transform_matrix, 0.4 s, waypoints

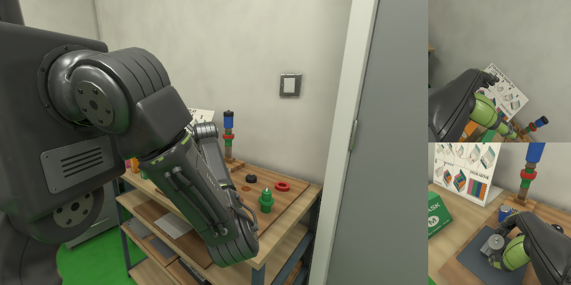R 462 -83 911, 5 53 -84, 99 -10 -1, 42, tips 15 19 124, 23 75 125, 6 75 125, -10 41 62, -22 40 56. L 429 299 1219, 53 -81 -25, -84 -54 -3, 96, tips 15 12 123, 21 -106 124, 4 -106 125, -13 -107 122, -28 -104 102. Base. Camera -175 -440 1213, 88 38 -29, 39 -92 -1
right matrix: 0.090 0.995 0.049 0.462 0.839 -0.102 0.535 -0.083 0.537 -0.007 -0.843 0.911; gripper: 0.042; thumb: 0.015 0.019 0.124; index: 0.023 0.075 0.125; middle: 0.006 0.075 0.125; ring: -0.010 0.041 0.062; little: -0.022 0.040 0.056
left matrix: 0.114 -0.839 0.532 0.429 -0.225 -0.543 -0.809 0.299 0.968 -0.027 -0.250 1.219; gripper: 0.096; thumb: 0.015 0.012 0.123; index: 0.021 -0.106 0.124; middle: 0.004 -0.106 0.125; ring: -0.013 -0.107 0.122; little: -0.028 -0.104 0.102
base: 0.000 0.000 0.000

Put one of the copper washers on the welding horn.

right matrix: 0.089 0.995 0.050 0.462 0.839 -0.102 0.535 -0.084 0.538 -0.005 -0.843 0.954; gripper: 0.043; thumb: 0.015 0.017 0.124; index: 0.023 0.076 0.125; ring: -0.010 0.041 0.064; little: -0.022 0.040 0.058
left matrix: 0.113 -0.839 0.532 0.430 -0.226 -0.543 -0.809 0.299 0.968 -0.028 -0.251 1.219
